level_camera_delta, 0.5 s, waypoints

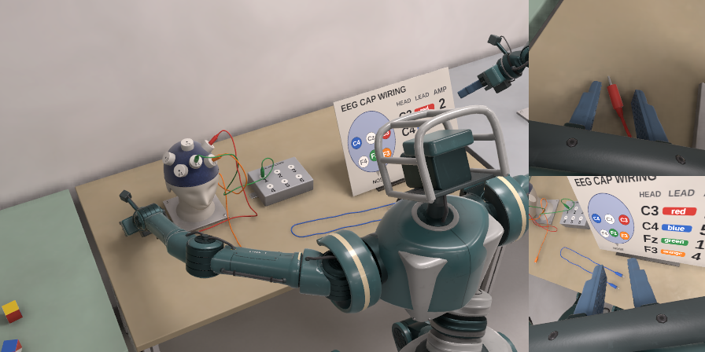R 519 991 1472, -64 71 27, 59 24 77, 27. L -432 1336 1337, -40 70 59, 82 0 57, 38. Base. Camera 2116, -2 66 75, 100 3 0

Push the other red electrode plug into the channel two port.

R500500500 L500508501 B500500500
